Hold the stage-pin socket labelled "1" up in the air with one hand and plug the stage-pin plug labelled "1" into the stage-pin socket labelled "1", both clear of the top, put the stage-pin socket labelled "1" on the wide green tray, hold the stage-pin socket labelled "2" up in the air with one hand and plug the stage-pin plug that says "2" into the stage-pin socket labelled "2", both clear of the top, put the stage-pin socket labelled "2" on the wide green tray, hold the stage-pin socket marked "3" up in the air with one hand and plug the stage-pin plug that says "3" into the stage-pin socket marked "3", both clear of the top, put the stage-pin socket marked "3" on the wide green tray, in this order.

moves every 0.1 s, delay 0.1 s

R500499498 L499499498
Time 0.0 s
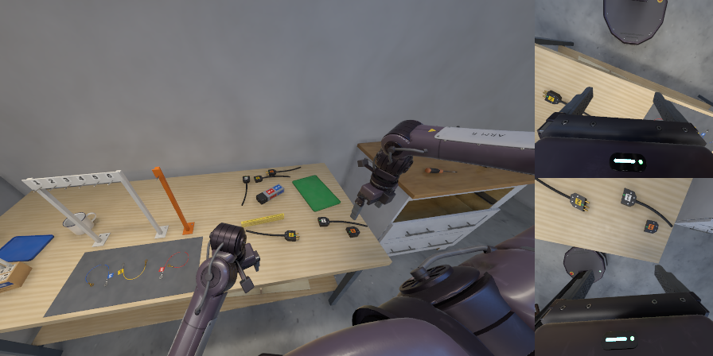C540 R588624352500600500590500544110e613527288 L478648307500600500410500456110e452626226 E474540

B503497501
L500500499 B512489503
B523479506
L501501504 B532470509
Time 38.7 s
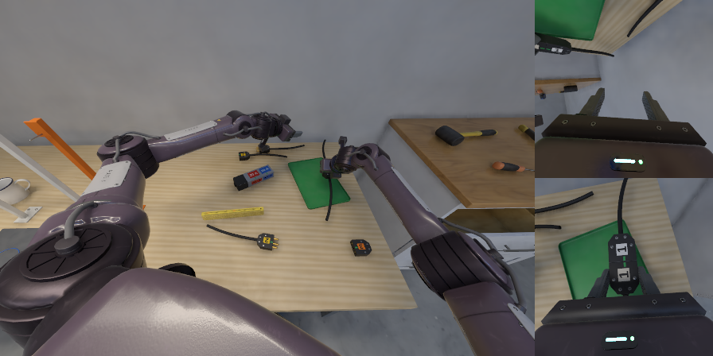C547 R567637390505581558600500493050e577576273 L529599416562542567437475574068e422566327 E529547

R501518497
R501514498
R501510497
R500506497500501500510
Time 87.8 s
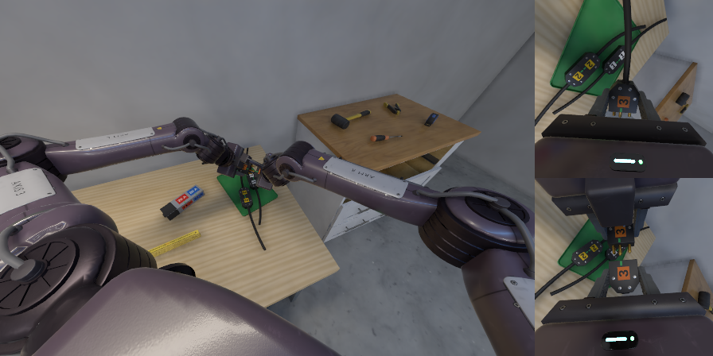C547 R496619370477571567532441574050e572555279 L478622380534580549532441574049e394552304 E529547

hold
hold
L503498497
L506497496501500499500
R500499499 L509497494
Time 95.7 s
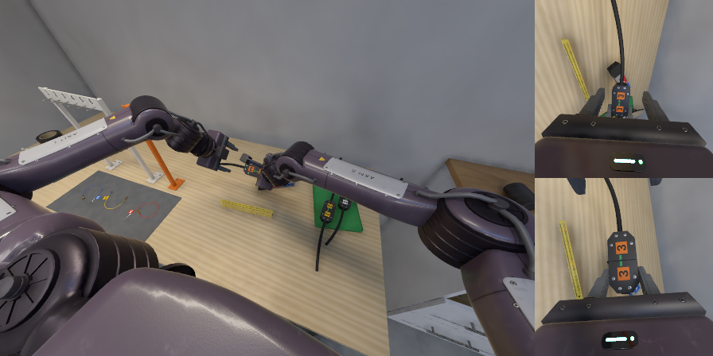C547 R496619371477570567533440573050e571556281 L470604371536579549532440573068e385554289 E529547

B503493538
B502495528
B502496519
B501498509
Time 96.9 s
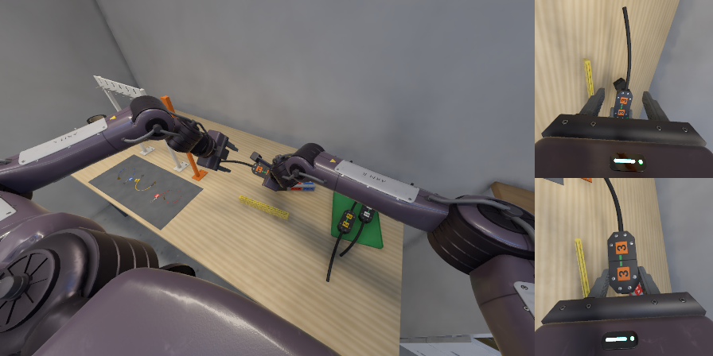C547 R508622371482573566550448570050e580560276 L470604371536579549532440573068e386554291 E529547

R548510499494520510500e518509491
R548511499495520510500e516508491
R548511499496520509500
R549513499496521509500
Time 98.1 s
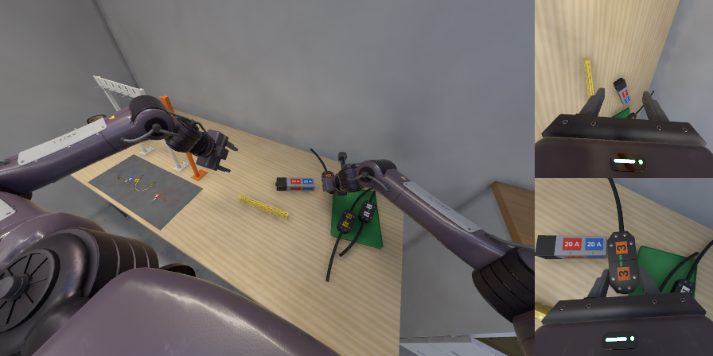C547 R570641372509582557599490500050e597573264 L469604371536579549532440573068e386554291 E529547

R538516498501517506500
R527511498501512504500
R517506499501508502500
R507502499
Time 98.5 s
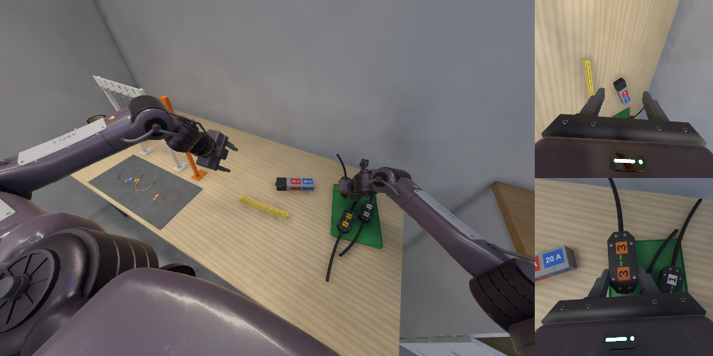C547 R587649372516583554596499473050e596577262 L469604371536579549532440573068e385554291 E529547

R502500498500501500500
hold
hold
hold
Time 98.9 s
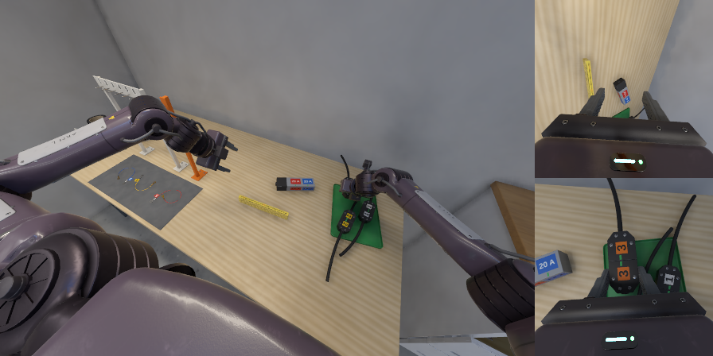C547 R588650372516583553596500471050e596578262 L469604371536579549532440573068e386554291 E529547

hold
R499505498e496499503
R498513498
R498518498501500501500
R499520498
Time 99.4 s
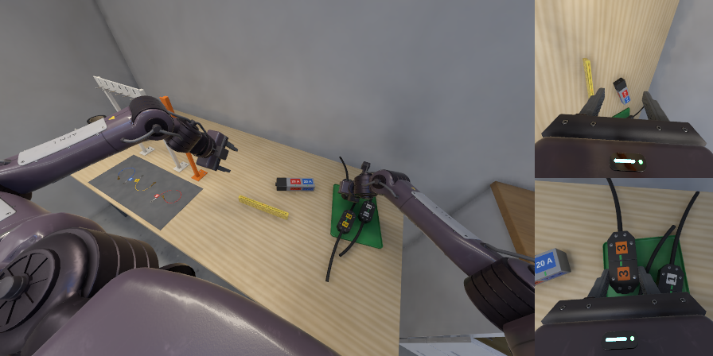C547 R588653372516583553596500471050e595578263 L469604371536579549532440573068e385554291 E529547

R499518498
R498515498
R500510498
R501506498500500500510
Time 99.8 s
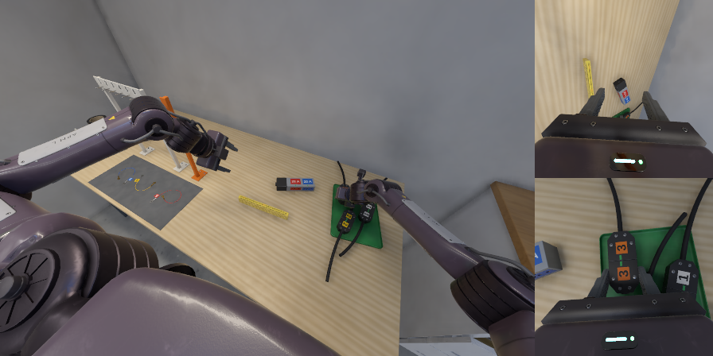C547 R587662372516583553596501471050e592582263 L469604371536579549532440574068e385554291 E529547

R500503498
hold
hold
hold
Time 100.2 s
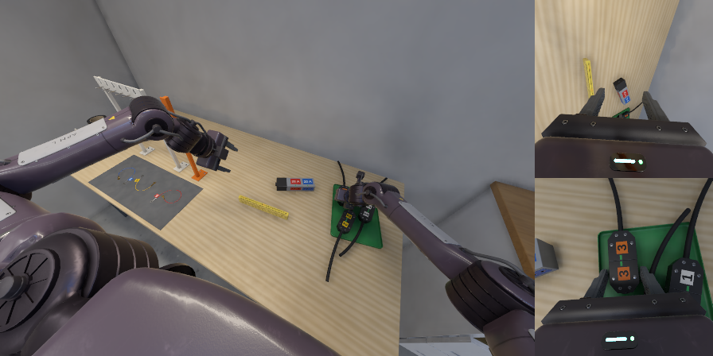C547 R587664372516583553596501471060e592583263 L469604371536579549532440573068e386554291 E529547

hold
R500491497501500500540 L501499498500500500540
R500481496501500500540 L501499498500500500540
R499471495500500500536 L500498498500500500540
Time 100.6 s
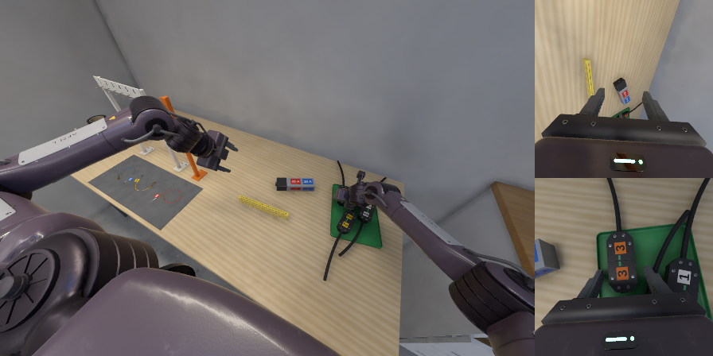C547 R587661372516583554596501471081e593582262 L469604371536579549532440574068e386554291 E529547

R498465492e512486498 L500498498500500500540
R498458491e514483497 L500499499500500500538
R497454489e513485496
R497453489e511485497
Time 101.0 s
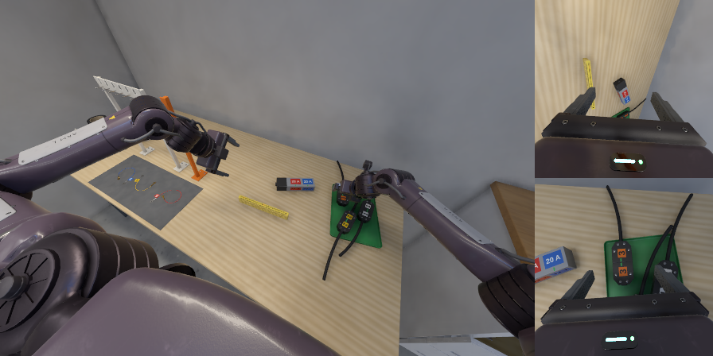C547 R586643368516583554596500471110e601576259 L469604371536579549531440574108e386554291 E529547

R498455489e508485499
R498462490e505488500
R499471492e503489501
R500484495
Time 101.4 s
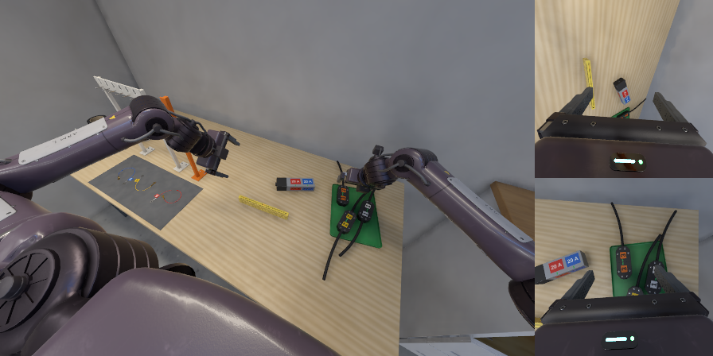C547 R585626365516583554596500471110e605570258 L469604371536579549532440574110e386554291 E529547

hold
hold
hold
hold
hold
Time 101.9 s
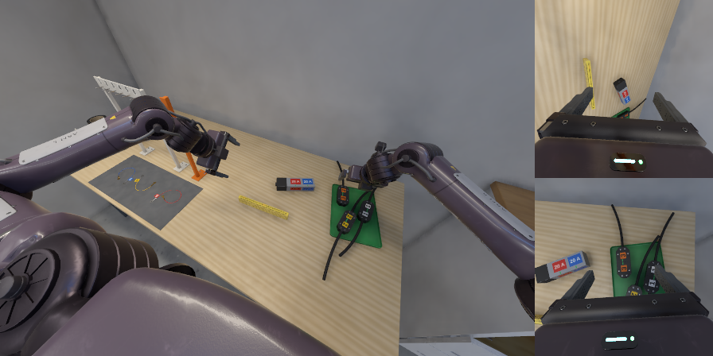C547 R585625364516583553596500471110e605569258 L469604371536579549532440574110e386554291 E529547

R499499498
hold
hold
R500500499
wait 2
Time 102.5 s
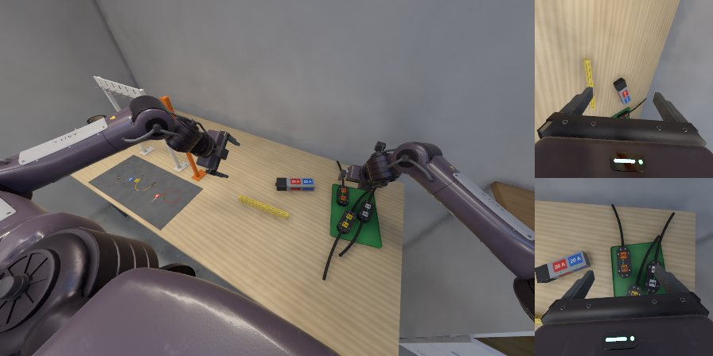C547 R585625365516583553596500471110e605569258 L469604371536579549532440574110e386554291 E529547

hold
hold
hold
hold
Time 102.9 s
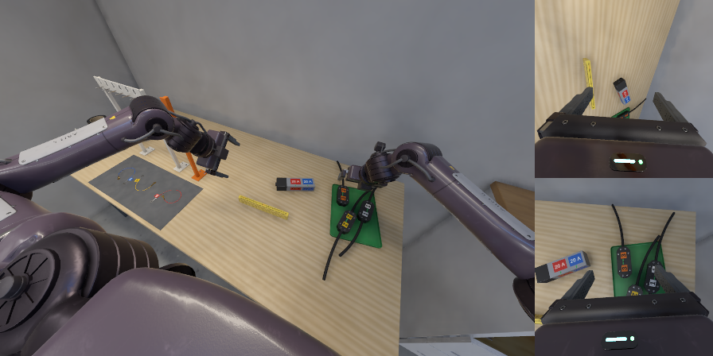C547 R585625365516583553596500471110e605569258 L469604371536579549532440574110e386554291 E529547

hold
hold
hold
hold
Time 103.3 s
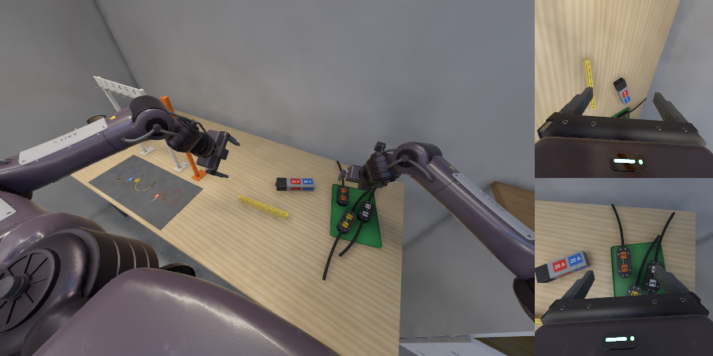C547 R585625365516583553596500471110e605569258 L469604371536579549532440574110e386554291 E529547

done
